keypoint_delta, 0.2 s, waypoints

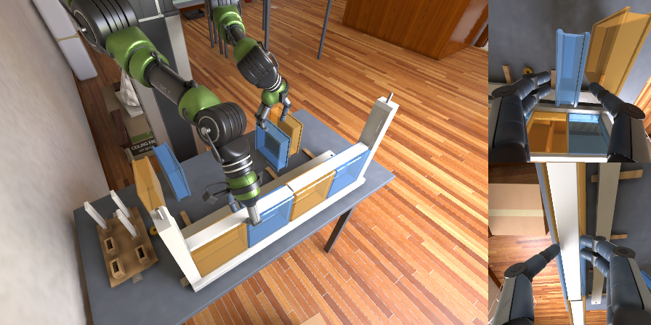R -18 519 305, -2 100 0, -53 -1 85, 28, tips 0 -23 144, 12 23 146, -12 23 146. L 82 528 659, 2 100 1, 84 -2 55, 58, tips 0 38 145, 12 -37 146, -12 -36 146. Base. Camera 706, -2 74 67, 100 3 0

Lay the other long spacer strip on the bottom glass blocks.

R499499502497500504502500496t500502500i500499500m500499500 L500500500504500503496500498t500500500i500500500m500500500 B500500500
